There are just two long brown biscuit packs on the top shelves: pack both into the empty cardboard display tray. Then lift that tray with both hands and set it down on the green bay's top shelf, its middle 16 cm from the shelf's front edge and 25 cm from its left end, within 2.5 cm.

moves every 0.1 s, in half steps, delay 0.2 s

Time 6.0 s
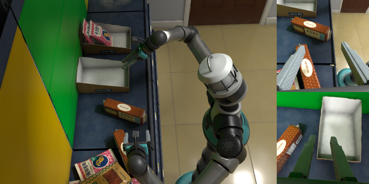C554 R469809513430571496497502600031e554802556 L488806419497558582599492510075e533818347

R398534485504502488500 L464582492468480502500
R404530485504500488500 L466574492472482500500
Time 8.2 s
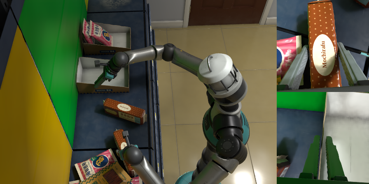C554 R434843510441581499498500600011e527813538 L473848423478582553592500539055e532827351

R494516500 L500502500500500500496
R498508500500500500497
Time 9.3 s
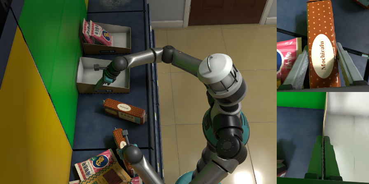C554 R434848509441581502504500600003e527816537 L471846425477582552592500540049e530827353

R516502502500530500500 L456468548500478500500
R516502502500528500500 L448482556500472502500
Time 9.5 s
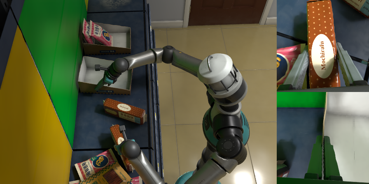C554 R435848509442581508513500599003e527816536 L467842429475582551590500544049e526824357

R514502502500524500500 L444492560500468502500
R512502502500516500500 L444500562500466502500
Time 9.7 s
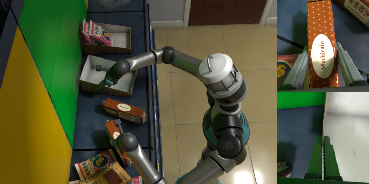C554 R437848510443581514524500597003e526816536 L462840435470582548585500553049e521823363

R508502500500510500500 L444506562500464502500
L446512558502466502500
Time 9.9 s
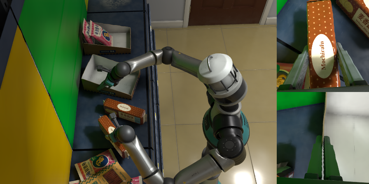C554 R438848510444581517530500595003e526817535 L455840442464582544577500564049e517821370

R500502500500502498500 L450514554502468500500
L460520542500474500500
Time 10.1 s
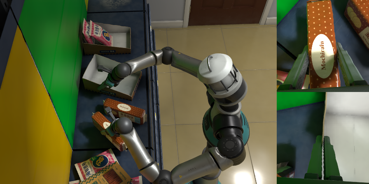C554 R439848510444581519532500595003e526817535 L449842449458582539568500573049e514821378

L470526532500482502500
L482526518500488502500
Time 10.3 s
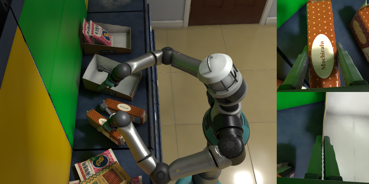C554 R439848510444581519532500595003e526817535 L445844454455582534560500580049e512820385

L492524508500494500500
L498518504
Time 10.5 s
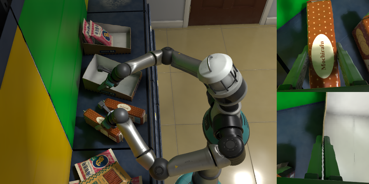C554 R439848510444581519532500595003e526817535 L443847456452582532556500583049e512821388

L500512500
L500504500
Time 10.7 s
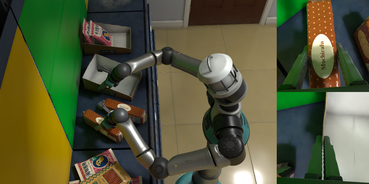C554 R439848510444581519532500595003e526817535 L442849456452582532556500583049e512822388

hold
hold
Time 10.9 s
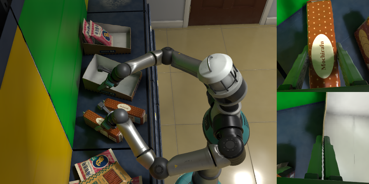C554 R439848510444581519532500595003e526817535 L442850456452582532556500583049e512822388

R500500500500500500540 L500502500500500500526
R500498500500500500540 L500498500
R502490500500500500540 L502490498
R504478498500500500540 L504478496
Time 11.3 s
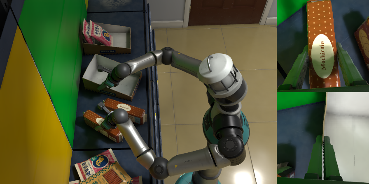C554 R439848510444581519532500595010e526817535 L442850456452582532556500583053e512822388

R510460496500500500540 L510460492
R516444492500500500540 L516442488
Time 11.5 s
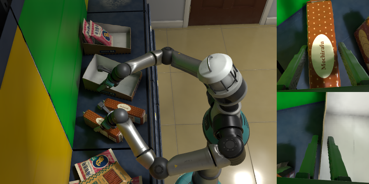C554 R439846510444581519532500595028e526816535 L442848456452582532556500583071e512821388

R524436484500502500534 L526430482500498500500
R534438472 L538430472500496502500
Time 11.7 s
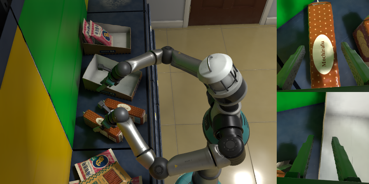C554 R440843509444581519532500595041e525815535 L443845455452582532556500583075e512820387

R544454458 L554444460502494502500
R550474444498502498500 L566460452502492502500e514506450
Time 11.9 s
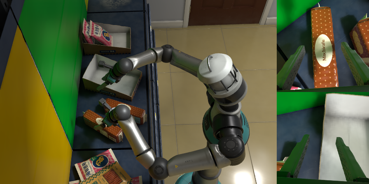C554 R443835507444581519533500595064e524811535 L447835453452582531555500584075e511815383

R556492432e490486490 L574474446502490504500
R560502424500502498500e490470492 L578482442502488504500
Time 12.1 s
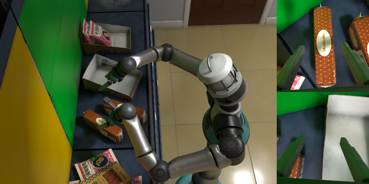C554 R447831504444581519533500595075e524810535 L452830450450581531553500585075e512815380

R564508424500504498500e486460486 L582484440502488504500
R562508426e484458480 L580484440502490504500e532492432
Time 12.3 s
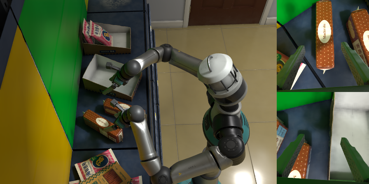C554 R455830494445581519534500594075e522807533 L462827442447579529549501587075e516817371

R554508434e484458478 L572486448502492502500e532478434
R544506446500502498500e486460476 L560488456502492500500e530472442
